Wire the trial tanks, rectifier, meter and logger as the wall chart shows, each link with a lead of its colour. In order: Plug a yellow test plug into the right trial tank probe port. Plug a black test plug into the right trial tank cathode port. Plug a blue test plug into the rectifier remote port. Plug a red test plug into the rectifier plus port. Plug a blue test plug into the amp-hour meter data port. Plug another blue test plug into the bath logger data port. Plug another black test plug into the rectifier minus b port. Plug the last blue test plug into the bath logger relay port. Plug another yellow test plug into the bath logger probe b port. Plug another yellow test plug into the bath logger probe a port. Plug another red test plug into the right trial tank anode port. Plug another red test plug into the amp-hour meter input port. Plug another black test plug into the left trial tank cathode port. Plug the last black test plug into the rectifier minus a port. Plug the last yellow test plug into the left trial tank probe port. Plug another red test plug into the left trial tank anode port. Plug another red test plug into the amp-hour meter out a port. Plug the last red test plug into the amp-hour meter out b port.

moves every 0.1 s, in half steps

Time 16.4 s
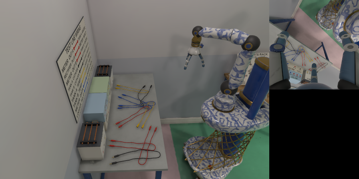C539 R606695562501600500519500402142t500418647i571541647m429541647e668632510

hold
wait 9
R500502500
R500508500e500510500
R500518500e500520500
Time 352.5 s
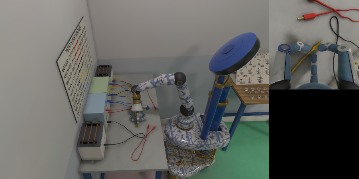C539 R500783499503586448416474453023t500480633i517510633m483510633e573699521

hold
R499502498
hold
R500500500
hold
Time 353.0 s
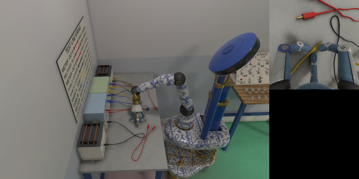C539 R500784498503586448416474453023t500480633i517510633m483510633e573699521

R498502501
R496506499e495502491
R496508499
R497508497
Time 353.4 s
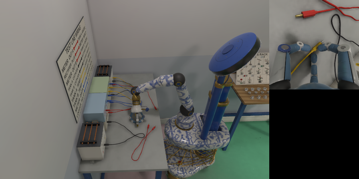C539 R499785498503586448416474453023t500481632i517510633m483510632e572700519

R497506499
R500498500m500500501
hold
hold
hold
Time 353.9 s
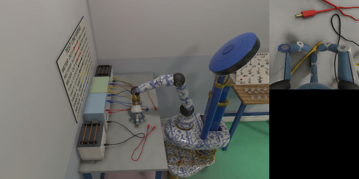C539 R499785498503586448416474453023t500480633i517510633m483510633e572700519

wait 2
Rt500505500i496497500m505497500
hold
Rt500505500i495497500m505497500
R500502500t500504500i495497500m505497500
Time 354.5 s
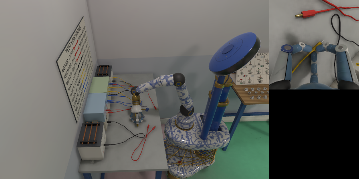C539 R499785498503586448416474453012t500486633i513507633m488507633e572700519

Rt500504500i495497500m505497500
Rt500504500i499500500m505497500
Rt500505500i500500499m501499499
R502502499t500501498i496498497m503498497
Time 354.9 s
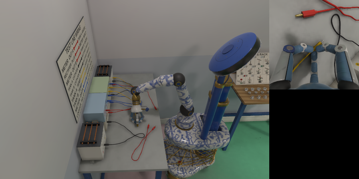C539 R499785498503586448415474453007t500490634i512507633m491506634e572700519

Rt500503497i493496496m506496495
Rt500502497i494496497
R500502500i496498499
Rt500504497i498499500m507496495
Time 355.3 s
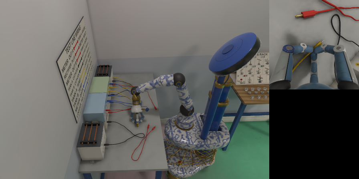C539 R499785498503586448416474453005t500489633i508504630m491505633e572700519

R500504500t500505496
R500506500i498499500m507495494
hold
R500504500t500505496m508494494
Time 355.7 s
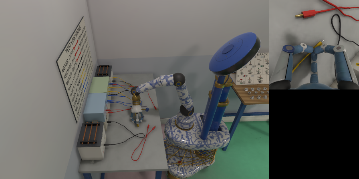C539 R499785498502586448416474453004t500489632i508504629m492505633e572700519

R500500500
R500492500t500506495m508493492
R500484500
R500478500t500507494i497498500m509492491
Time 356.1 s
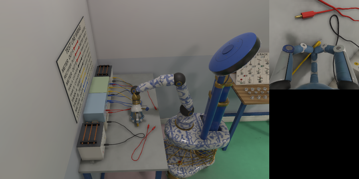C539 R499783498503586448416474453002t500490632i507504630m493505632e572699520

R500474500t500505497i494497497m508495494
R500474500
R500480500
R502490499t500505497
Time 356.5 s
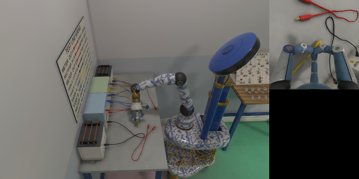C539 R499778498503586449416474453001t500490632i506503630m493505632e574699520

hold
hold
R494482496498506501500
R490464488498516501500t500507496i494497496m510493493
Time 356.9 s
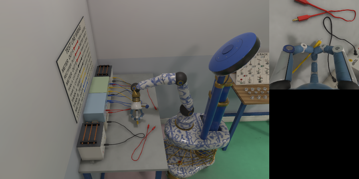C539 R499775498501585448414474456001t500490632i506503630m493505633e575699521

R481454474496530499500m510493492
R471450463492544501500i493496496
R465462457492554502500t500507495i493496495m511493491
R465476455492558502500t500509494i492496494m512492490
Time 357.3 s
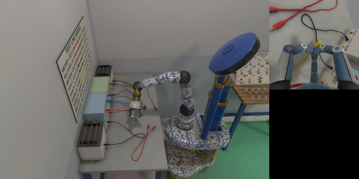C539 R492766489482583447404472490001t500490632i506503630m493505633e581697522

R465490455491560505500i490495493m513491489
R465500455492560507500t500511492i489494491m515490487
R465508455494560506500
R465514455494560506500
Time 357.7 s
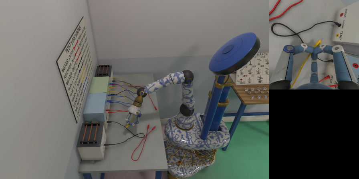C539 R483767479457580457411470534000t500490633i506503630m493505633e586696522

R466516454494560508500
R466516454497558509500
R466516452497556509500
R466518452497556509500
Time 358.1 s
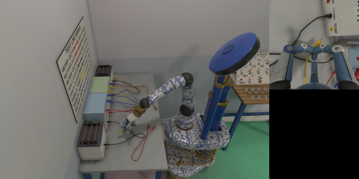C539 R474771470439576478436468570000t500490633i506503630m493505633e584697516

R464518453497556509500e483522407
R456520453499556511500e483536382
R446522463501542510500
R441526479502528508500
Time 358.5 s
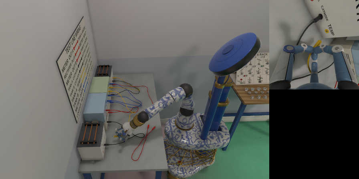C539 R465775462431572499464466587000t500490633i506503630m493505633e579704494

R451522492501514504500
R467514496501506502500
R484506501
R494504500t500508495i492496495m511492491
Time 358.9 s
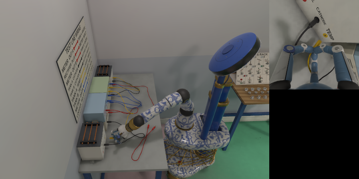C539 R458778461430571505471465589000t500490633i506503630m493505633e573709487

hold
R501500502
hold
hold
hold
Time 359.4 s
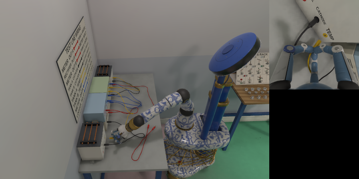C539 R458778461430571505471465589000t500490633i506503631m493505634e573709487

R492496501501502497500
R483494499501506496500
R483494499499506496500
R487496500499502496500
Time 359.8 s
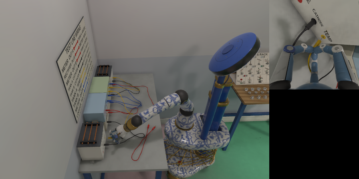C539 R455777461432573507473466590000t500490633i506503631m493505634e571711486

R492500501499500498500
R493504504
R494504506
R493504504
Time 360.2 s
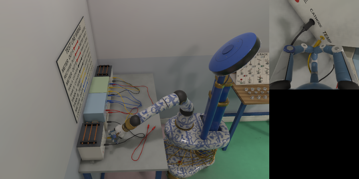C539 R453778462433574507472466590000t500490633i506503631m493505634e569711486

R494502502
R496498499
hold
Rt500509494i491496494m512492490
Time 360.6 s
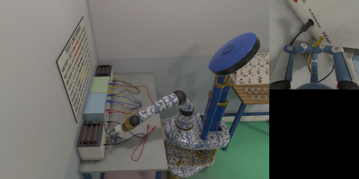C539 R452778462433574507472466590000t500490633i506503631m493505634e568712486

Rt500510493i490495493m514491489
Rt500511492i489494491m515490487
Rt500512491i488494490m516490486
R496500499
R490500501
R487500500
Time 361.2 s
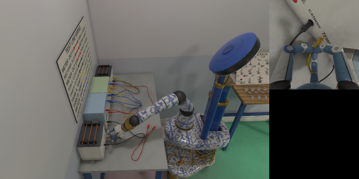C539 R452778462433574507472466590000t500490633i506503631m493505634e567712486

R487500500
R487500500
R484500501
R482500502
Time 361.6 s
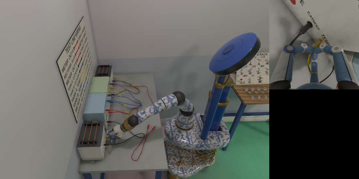C539 R450778462433574507472466590000t500490633i505502630m493505634e566713486

R480500504
R486500502
hold
hold
R492502502t500510493i490495493m514491488
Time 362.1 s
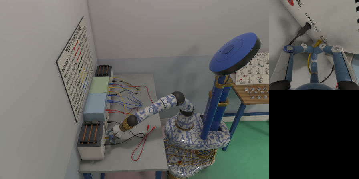C539 R449778462433574507472466590000t500490633i505502630m493505634e565713486

R497502503t500503496i498500497m506496493
R499502503t500495499i507505501m496502498
R501498502t500499500i504504502m498501499
R517488501t500493501i508506503m492504501
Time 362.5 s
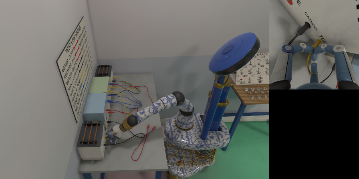C539 R449778462433574507473466590006t500488632i509505630m491506632e565713486

R536474501502502499500t500489501i511507502m489506501
R561456501501506497500t500485501i514508501m486508500
R581448503498512492500t500487500i512507500m488507500
R579464510496530480500t500493500i508504500
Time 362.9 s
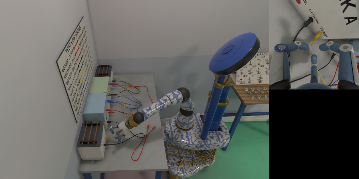C539 R462769463435575509476467591036t500473633i522513632m478513632e576707490

R564490517493548471500t500497499
R556502518490558468500
R557504520486558469500
R557506520482558470500
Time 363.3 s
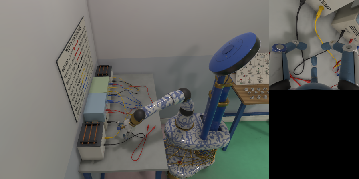C539 R476769467459588523507478597044t500470632i526515632m474515633e575708488

R557506522481558473500
R557506522479558475500
R558504523476560476500
R560504523472560479500
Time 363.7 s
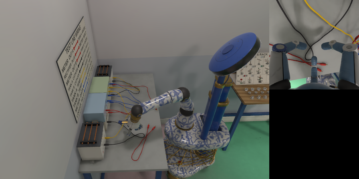C539 R488770471483596521541487590044t500470632i526515632m474515633e574707490

R562504522470558484500
R562504522469558489500
R559502521470556491500
R545502515477542495500
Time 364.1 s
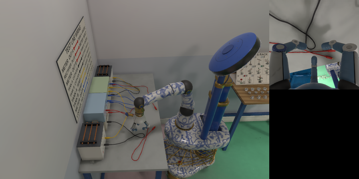C539 R504771476499600500579501561044t500470632i526515632m474515633e581700502

R530502509486528496500
R523502505489522497500
R521500508489522499500
R521500508489522499500e527492519
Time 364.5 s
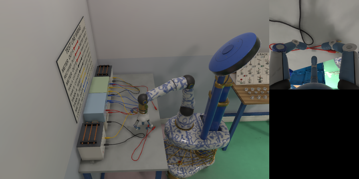C539 R510772477499599490590505544044t500470632i526515632m474515633e586697511

R523502505490520501500e536496495
R523500505490518501500e545498482
R521498508490520503500e545500482
R521500508490520503500e546502479
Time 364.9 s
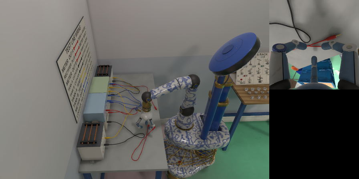C539 R514772478496598482595509529044t500470632i526515632m474515633e595697509

R523500507490520503500e546504475
R523500507492520502500
R524518509490522503500
R524540509489524504500e539510479
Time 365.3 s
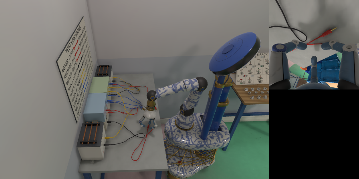C539 R519773479491597477598513515044t500470632i526515632m474515633e606698502

R516542505492516502500e524506488
R507534502498506501500e505506484
R501520502e498504486
Re498502494
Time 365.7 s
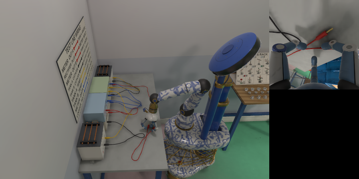C539 R521782480487596474599515504044t500470632i526515632m474515633e608700499

hold
hold
R500506500
R500512500e496504489
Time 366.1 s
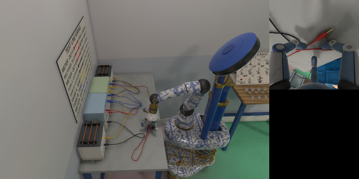C539 R522783480487596474599515504044t500470632i526515632m474515633e608700499

R494510500e493504483
R488504502e486502490
R481502506e482502495
R477502505e477500495
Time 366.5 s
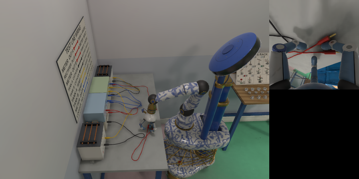C539 R519784481487596474599515504044t500470632i526515632m474515633e605700497

R477500505e475500495
R476498503e477500495
R476500503e477504493
R476500503e478504490
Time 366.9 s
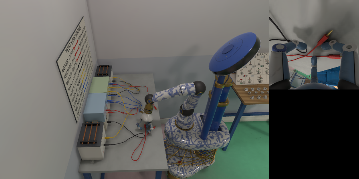C539 R513784482487596474599515505044t500470632i526515632m474515633e600700495

R480500502e481506487
R485496500i498499500m502498500e488506483
R494482500502500499500t500506500i493496500m507496500e498510475
R502468499506502498500t500510500i491495500m509495500e506518460
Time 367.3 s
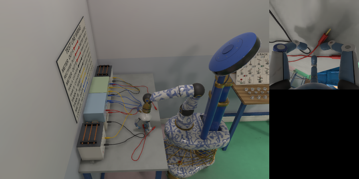C539 R510781482487596475599514504036t500473632i522513633m478513633e597702491

R511470494518506490500t500505500i496498500m504497500e505540425
R520480489534508481500t500503500i496498500m504498500e497562398
R524490488541512476500t500502500e485576394
R525496488542512474500m502499500e475584401
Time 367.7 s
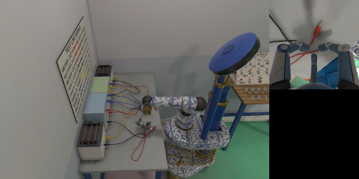C539 R515777481499600500600501499025t500479632i517510633m483510633e597714472

R525500488541512472500t500500499i498499499m502499499e466582421
R525502488541512472500t500503498i494496497m506496497e461576437
R526500490541512470500t500501500i499499499m501499499e455580445
R524500490539512471500t500503499i497498498m503498498e451580453
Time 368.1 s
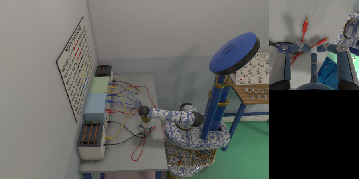C539 R522776479521593530598482487019t500481631i514508631m486508631e590732456

R518500492530510476500t500500502i503502502m497502502e461562469
R513500496520508483500t500500501e472538484
R506500500512504490500
hold
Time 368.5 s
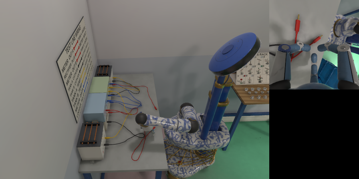C539 R524776478531586541595475480022t500481632i516510633m484510633e584742452

hold
hold
hold
R502506508500496500500
R502514514500490500500
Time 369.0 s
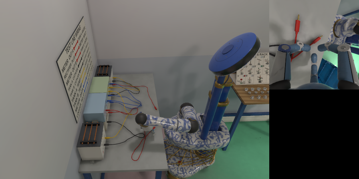C539 R524777479531586541595474482022t500481632i517510633m483510633e584742452

R504520520500484500500
R507524521500482500500
R509524514500488500500
R508522506500494500500
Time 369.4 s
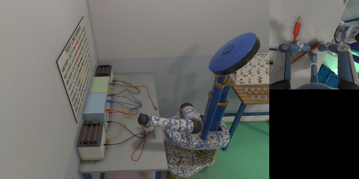C539 R525781483527586544596474491022t500481632i517510633m483510633e589742451

R505512503500496500500
hold
R500500500
hold
hold
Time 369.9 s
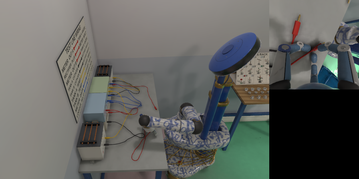C539 R526784483526586544596474494022t500481632i517510633m483510633e590743450

R502502499
R504506499
R504508499
R502506499
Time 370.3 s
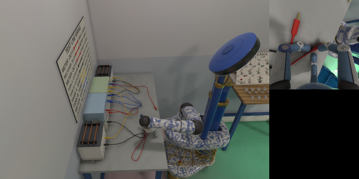C539 R527785483526586544596474494022t500481632i517510633m483510633e591743450

R503506501
R504508501
R500498500
R498498501t500499501
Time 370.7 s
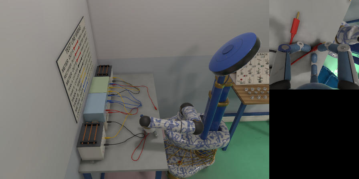C539 R527785483526586544596474494022t500481632i517510633m484510633e592743450

hold
Rm499500500
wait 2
Rt500503500i497498500m502498500
Rt500505500i496497500m504497500
Ri495497500
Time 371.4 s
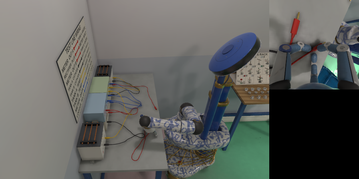C539 R527785483526586544596474494018t500483633i515508633m485508633e591743450

Rt500504500i495497500m504498500
R500500500t500504500i499500500m504498500
Rt500504500m504498500
Rt500504500m504498500
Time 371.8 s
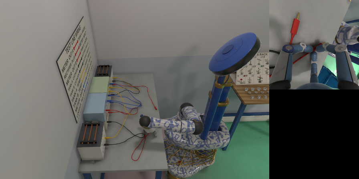C539 R527785483526586544596474494009t500488633i512507633m490506633e591743450

Rt500499500m504498500
Rt500502498i497498498m503498498
Rt500504498i494496497m505497496
Rt500504498
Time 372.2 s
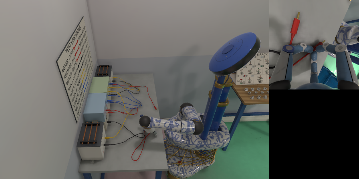C539 R527785483526586544596474494007t500489633i511506632m492505633e591743450

R500502500t500505497i495497497m505497496
R500504500i495497497m506496495
R500506500t500506497i495497498m507496495
R501508502t500506496i495497498m507495494
